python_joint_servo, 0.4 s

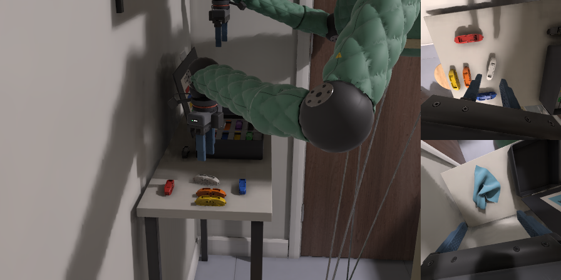R joints 15 47 -10 114 53 -113 26, 644 -449 255, 0 0 -100, 0 100 0, 110. L joints 25 53 -54 120 -130 88 41, 551 262 88, 0 0 -100, -24 -97 0, 40. Torso joints 931. Base. Camera 274 1470 593, 20 -91 -35, -98 -21 -2
right.servo_j([0.270, 0.812, -0.175, 1.997, 0.931, -1.981, 0.462])
right.gripper.move(0.110)
left.servo_j([0.429, 0.925, -0.937, 2.097, -2.275, 1.544, 0.720])
left.gripper.move(0.040)
torso.move(0.931)
base.move(0.000, 0.000, 0.000)

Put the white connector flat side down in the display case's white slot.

left.servo_j([0.400, 0.896, -0.966, 2.024, -2.324, 1.482, 0.688])
left.gripper.move(0.029)
